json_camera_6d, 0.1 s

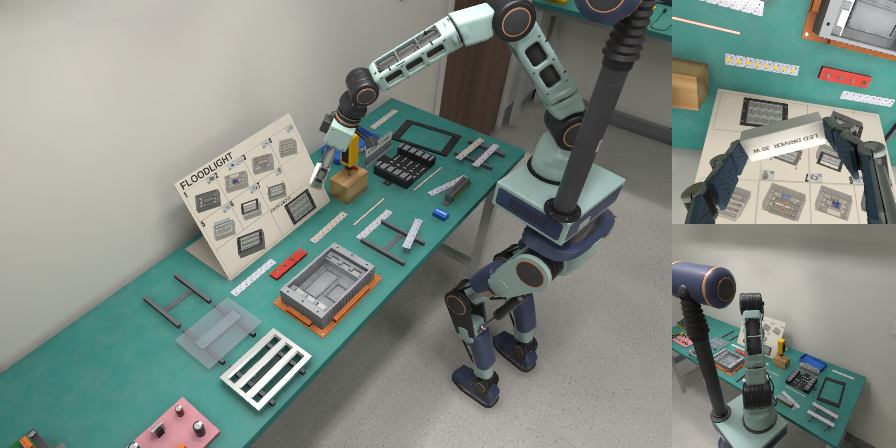R -38 -141 1432, -35 62 70, -21 68 -70, 89. Base. Camera 1112, -1 -72 -69
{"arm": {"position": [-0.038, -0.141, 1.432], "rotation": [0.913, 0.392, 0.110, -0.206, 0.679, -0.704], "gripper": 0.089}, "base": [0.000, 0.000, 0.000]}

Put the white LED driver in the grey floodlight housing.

{"arm": {"position": [-0.038, -0.093, 1.412], "rotation": [0.884, 0.467, 0.031, -0.324, 0.657, -0.681], "gripper": 0.080}, "base": [0.000, 0.000, 0.000]}
